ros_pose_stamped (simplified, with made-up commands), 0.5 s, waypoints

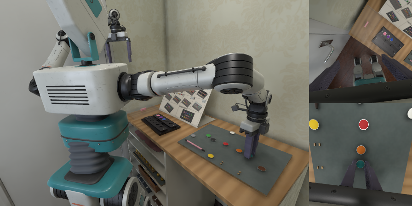R 147 -675 27, 0 0 -100, 70 -72 0, 25. L 439 37 436, 0 0 -100, 0 -100 0, 128. Base. Camera -470 -430 480, 91 26 -33, 25 -97 -7
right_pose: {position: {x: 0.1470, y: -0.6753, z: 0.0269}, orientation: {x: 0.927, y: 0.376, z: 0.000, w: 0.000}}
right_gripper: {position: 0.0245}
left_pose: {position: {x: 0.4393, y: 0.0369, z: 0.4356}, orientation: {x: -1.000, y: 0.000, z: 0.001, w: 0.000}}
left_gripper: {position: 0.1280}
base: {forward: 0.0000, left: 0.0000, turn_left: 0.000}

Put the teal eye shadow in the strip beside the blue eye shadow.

right_pose: {position: {x: 0.1818, y: -0.6211, z: 0.0754}, orientation: {x: 0.927, y: 0.375, z: -0.001, w: 0.001}}
right_gripper: {position: 0.0165}
left_pose: {position: {x: 0.4393, y: 0.0370, z: 0.4355}, orientation: {x: -1.000, y: 0.000, z: 0.001, w: 0.000}}
